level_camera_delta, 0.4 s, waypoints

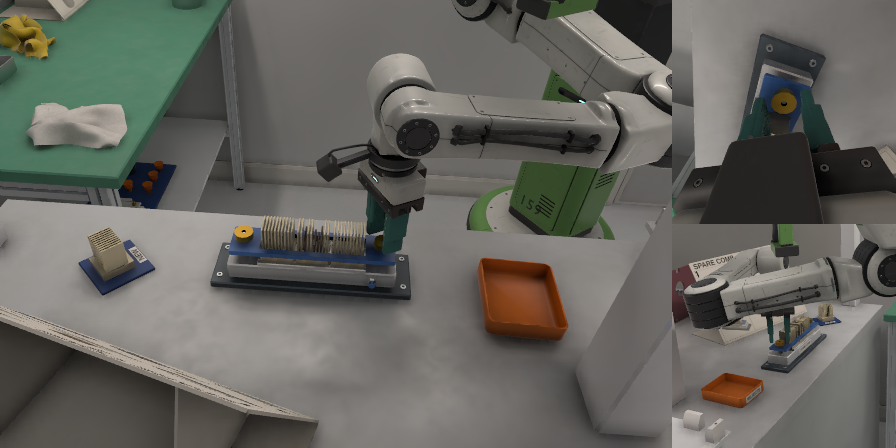R 92 518 589, 1 100 0, 44 0 -90, 36. Base. Camera 608, 3 65 76, 100 -4 0

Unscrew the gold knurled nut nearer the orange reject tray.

R501508501499498501464
